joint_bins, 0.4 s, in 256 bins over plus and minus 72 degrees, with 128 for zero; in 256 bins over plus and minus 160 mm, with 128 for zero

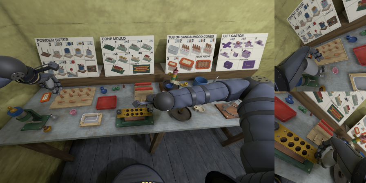R joints 89 43 -100 134 45 -85 95, 439 -112 91, 0 0 -100, 100 0 0, 19, tips 12 29 123, 24 62 125, 6 65 125, -10 41 59, -21 40 54. L joints 107 76 -97 115 -114 78 -119, 520 378 210, 1 0 -100, -95 -33 -1, 22, tips 15 -29 124, 24 -65 126, 6 -66 125, -10 -40 66, -21 -39 59. Torso joints 616. Base. Camera 130 -8 550, 71 -7 -70, -10 -100 0

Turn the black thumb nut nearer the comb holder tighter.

126 117 132 124 134 106 155 8 131 127 128 128 128 128 128 127 127 128 128 127 128 128 128 128 128 128 128 128 128 128 59 128 128 128 128 128 128 128 128 128 128 128 128 128 128 128 127 128 128 128
